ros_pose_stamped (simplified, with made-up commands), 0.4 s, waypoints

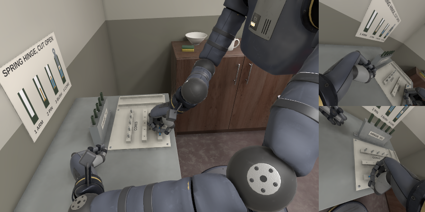R 413 38 20, 2 0 -100, 82 -57 1, 0, tips 17 41 104, 20 52 106, 6 44 68, -10 41 61, -21 40 55. L 591 139 69, -37 -86 -34, -92 40 0, 0, tips 14 -39 123, 22 -48 125, 4 -49 125, -12 -51 122, -28 -53 110. Base. Camera 436 547 499, -4 -81 -58, -100 7 -3
right_pose: {position: {x: 0.4128, y: 0.0384, z: 0.0204}, orientation: {x: 0.886, y: 0.465, z: 0.008, w: 0.002}}
right_gripper: {position: 0.0000}
right_thumb: {thumb_x: 0.0172, thumb_y: 0.0406, thumb_z: 0.1044}
right_index: {index_x: 0.0198, index_y: 0.0515, index_z: 0.1057}
right_middle: {middle_x: 0.0061, middle_y: 0.0435, middle_z: 0.0681}
right_ring: {ring_x: -0.0100, ring_y: 0.0414, ring_z: 0.0608}
right_little: {little_x: -0.0211, little_y: 0.0403, little_z: 0.0552}
left_pose: {position: {x: 0.5914, y: 0.1392, z: 0.0687}, orientation: {x: 0.450, y: -0.685, z: 0.315, w: 0.478}}
left_gripper: {position: 0.0000}
left_thumb: {thumb_x: 0.0136, thumb_y: -0.0395, thumb_z: 0.1229}
left_index: {index_x: 0.0215, index_y: -0.0483, index_z: 0.1249}
left_middle: {middle_x: 0.0038, middle_y: -0.0490, middle_z: 0.1245}
left_ring: {ring_x: -0.0123, ring_y: -0.0509, ring_z: 0.1218}
left_little: {little_x: -0.0276, little_y: -0.0531, little_z: 0.1096}
base: {forward: 0.0000, left: 0.0000, turn_left: 0.000}

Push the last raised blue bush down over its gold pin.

right_pose: {position: {x: 0.4131, y: 0.0361, z: 0.0091}, orientation: {x: 0.886, y: 0.465, z: 0.002, w: 0.003}}
right_thumb: {thumb_x: 0.0174, thumb_y: 0.0418, thumb_z: 0.1052}
right_index: {index_x: 0.0198, index_y: 0.0502, index_z: 0.1067}
right_middle: {middle_x: 0.0061, middle_y: 0.0442, middle_z: 0.0688}
right_ring: {ring_x: -0.0095, ring_y: 0.0402, ring_z: 0.0619}
right_little: {little_x: -0.0206, little_y: 0.0398, little_z: 0.0553}
left_pose: {position: {x: 0.5917, y: 0.1387, z: 0.0675}, orientation: {x: 0.452, y: -0.684, z: 0.316, w: 0.478}}
left_thumb: {thumb_x: 0.0143, thumb_y: -0.0422, thumb_z: 0.1228}
left_index: {index_x: 0.0221, index_y: -0.0506, index_z: 0.1250}
left_middle: {middle_x: 0.0039, middle_y: -0.0493, middle_z: 0.1239}
left_ring: {ring_x: -0.0123, ring_y: -0.0512, ring_z: 0.1217}
left_little: {little_x: -0.0275, little_y: -0.0535, little_z: 0.1096}
base: {forward: 0.0001, left: 0.0000, turn_left: 0.000}
